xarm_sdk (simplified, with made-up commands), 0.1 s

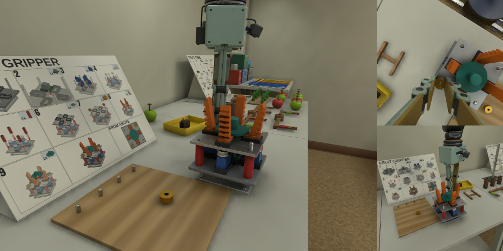R 699 -425 128, 0 0 -100, 4 100 0, 24. Base. Camera 758 120 278, 3 -95 -31, -100 -3 2
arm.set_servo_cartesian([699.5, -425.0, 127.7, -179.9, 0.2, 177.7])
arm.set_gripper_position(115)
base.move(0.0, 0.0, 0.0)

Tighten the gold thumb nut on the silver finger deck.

arm.set_servo_cartesian([699.5, -425.0, 127.7, -179.9, 0.2, 178.3])
arm.set_gripper_position(0)
